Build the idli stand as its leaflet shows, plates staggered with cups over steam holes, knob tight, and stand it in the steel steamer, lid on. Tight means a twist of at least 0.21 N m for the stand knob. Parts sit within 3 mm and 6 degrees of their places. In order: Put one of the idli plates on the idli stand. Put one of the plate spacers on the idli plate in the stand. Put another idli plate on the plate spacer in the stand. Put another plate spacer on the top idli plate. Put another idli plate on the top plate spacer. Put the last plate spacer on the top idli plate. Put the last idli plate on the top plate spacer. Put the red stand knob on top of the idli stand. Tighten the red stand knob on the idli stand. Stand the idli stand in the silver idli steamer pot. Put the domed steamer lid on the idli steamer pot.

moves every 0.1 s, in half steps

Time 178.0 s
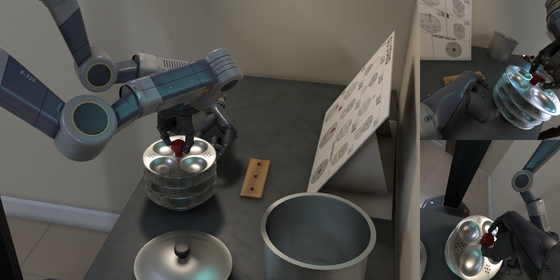C533 R473681521500600500421500561022t516521624i516572625m507544573r490540565l479539559e440630458 L489703544452550428417500556033t515486624i515420626m506456574r490459566l479461560e422660573

R499498497500464500500r500500501l500500501 L494496487
R499498497498464499500t500499500i500499500 L492496486500502500500
R499498497498474499500t500504500i500495500 L492496486
L494496487
Rt500504500i500495500 L495496490
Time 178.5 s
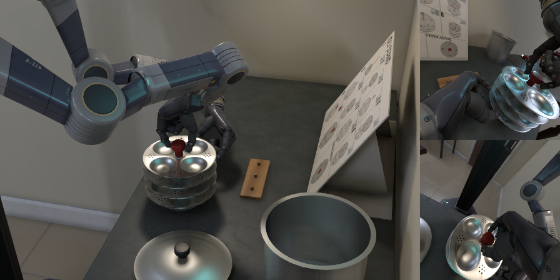C533 R474681521500600500408500540020t515522624i515570625m507544575r490540566l479539560e443625465 L487703540451550429418500557033t515486624i515420626m506456574r490459566l479461560e421661572

Rt500504500i500495500 L495498492
Ri500495500 L494500494
Rt500503500i499500500 L494500494
Rt500502500i500496499m500500499
Rt500506499i501492498m500500497r500500498l500500498 L497498498
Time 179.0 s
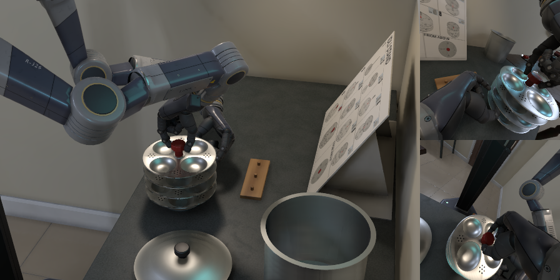C533 R474681521500600500408500540017t515524624i515568626m507544574r490540566l479539560e443625465 L487703539451550429418500557033t515486624i515420626m506456574r490459566l479461560e420661571

Rt501510498i502487497r500500497l501500497 L497498498
Rt500510498m500500497 Li500500499
Rt500511498i501488497m500500497r500500497l501501497
Rm500500497r500500497
Rm500500497l500500498
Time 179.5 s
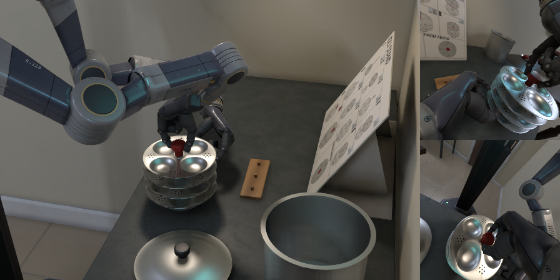C533 R474681521500600500408500540015t515525624i515566625m507544569r490540562l479540555e443625465 L486703539451550429418500557033t515486624i515420625m506456574r490459566l479461560e419661571

Rt501511497m500500497r500500497l500500498 Lt501500500
hold
Rm500500497r500501497l500501498 L494498501500496500500
L492498502500494500500
Rm500500497l500501498 L492498502498492499500
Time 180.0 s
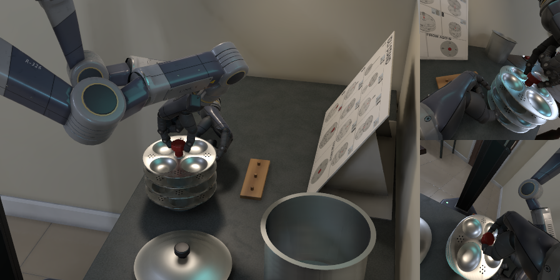C533 R474681521500600500408500540015t515525624i515566625m507544565r490541558l479541552e443625465 L486703539453550427416500554034t515486624i515420625m506456574r490459566l479461560e418661571

Rm500501498r500501498 L492498502498492499500
L489500502500492500500
L490500501500490500500
Ri502488497r499502499 L492498502500490500500i500500501
L492498502500492500500
